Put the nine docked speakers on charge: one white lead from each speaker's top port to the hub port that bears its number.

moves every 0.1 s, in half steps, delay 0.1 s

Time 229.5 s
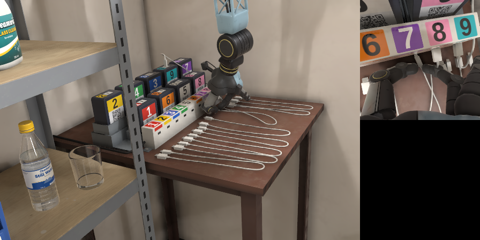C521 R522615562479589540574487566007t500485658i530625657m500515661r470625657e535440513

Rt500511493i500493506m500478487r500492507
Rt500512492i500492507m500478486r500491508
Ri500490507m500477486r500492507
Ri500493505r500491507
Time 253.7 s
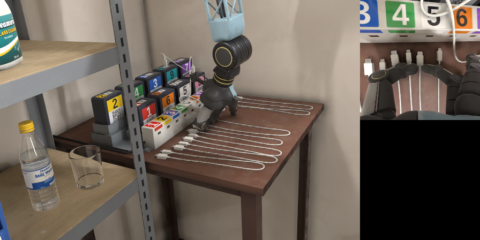C521 R511615532472589536560487579008t500483656i530612667m500515661r470613667e523439500

Rt500515492i500492505r500492505
R500500500i500493504m500472481r500492505
R501490498i500492504r500492505e501490498
R500478500496500496500e501470494
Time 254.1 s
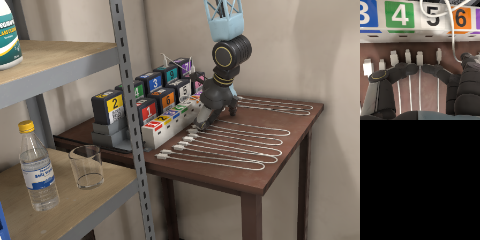C521 R512615532472589537561486578008t500483657i530604672m500514662r470609669e523439499

R499466502487498487500t500516491i500494503r500493504e504450491
R495458506480498477500i500494502r500495503e509436491
R496458509477498471500
R493458510476498468500
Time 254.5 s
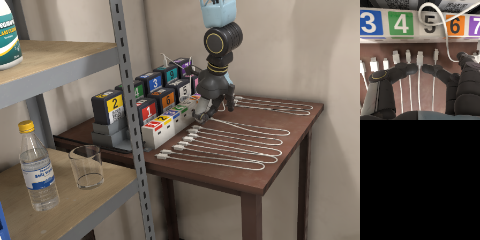C521 R511607532484595526558487581008t500483658i530595676m500514662r470601674e524427497

R491458513476498468500
R487460513476498468500
R482464518474498467500
R477470520477498471500
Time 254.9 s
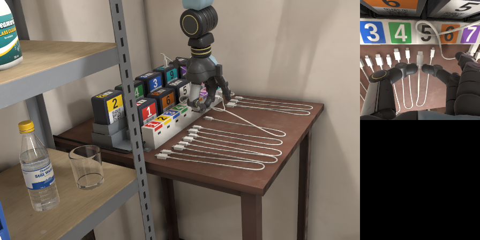C521 R510600535506599510554488583008t500483658i530594676m500514661r470600675e525422496

R472480520482498478500
R474488516488498487500
R477490515496500500500
R480490513500500509500
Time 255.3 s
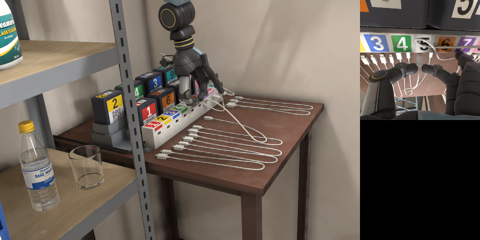C521 R505596538515599501553491585008t500483659i530594676m500513661r470600675e525424498

R483490512503498513500
R487494509504498513500
R487496509504500513500t500518488
R491498504504500509500
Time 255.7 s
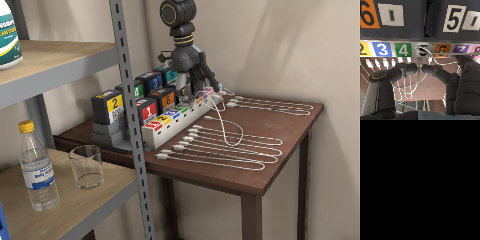C521 R502595540508600504552493585008t500482659i530594676m500513661r470600675e528422500

hold
R505500498
R518498495
R531498495505500507500
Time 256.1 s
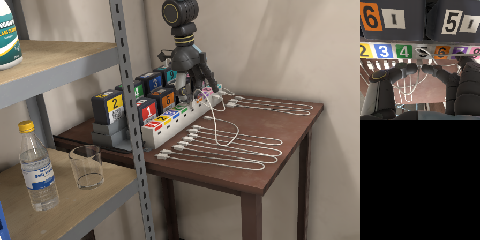C521 R502595540505600505552493585008t500482659i530594676m500513661r470600675e529421501

R538498496514498516500
R538500499522498522500
R536500504525496526500
R533502510525496526500
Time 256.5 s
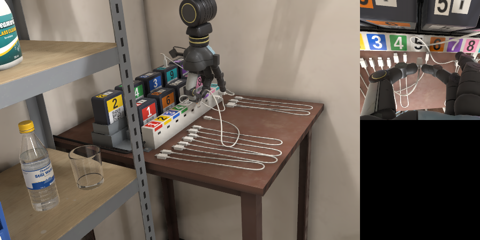C521 R509595540491598518552489585008t500482659i530594676m500513661r470600675e532416502

R533504514524496528500
R533504514525496530500e522516531
R532504516525496530500e528526538
R532506516522496531500e534536548
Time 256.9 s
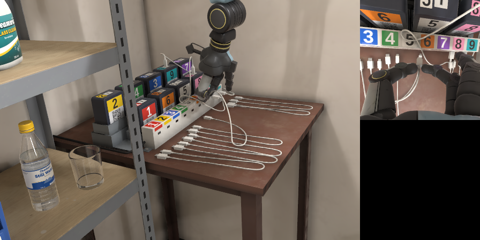C521 R515595544472590533552485584008t500482659i530594676m500513661r470600675e537418508

R531506518522496531500e543546557
R531506518520494532500e547554559
R531508518519494534500
R530510517518494536500m500474482
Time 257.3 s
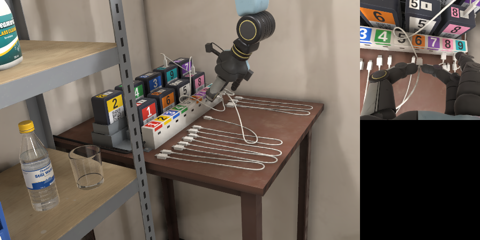C521 R521596548452576544552485584008t500482659i530594676m500513661r470600675e546428519

R531512518515494537500
R530514517515496537500
R529518514514496538500
R524524510513496538500
